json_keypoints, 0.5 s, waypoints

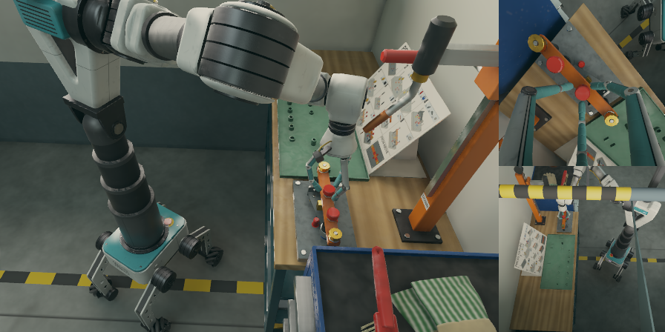R 180 -643 903, -3 -8 -100, 70 71 -8, 41, tips 0 -27 200, 23 13 199, -23 14 199. Base. Camera -421 -735 1583, 60 34 -72, 51 -86 2
{"arm": {"points": [183.0, -633.1, 1022.7, 158.2, -664.6, 905.6, 201.1, -621.0, 900.8], "thumb": [0.0, -27.2, 199.6], "index": [23.2, 13.4, 199.1], "middle": [-23.4, 13.7, 199.2]}, "base": [0.0, 0.0, 0.000]}

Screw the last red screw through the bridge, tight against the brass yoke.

{"arm": {"points": [182.9, -632.4, 1022.6, 169.7, -671.2, 905.7, 189.5, -613.4, 900.4], "thumb": [0.0, -28.0, 199.3], "index": [22.5, 13.5, 199.1], "middle": [-23.8, 14.0, 199.2]}}
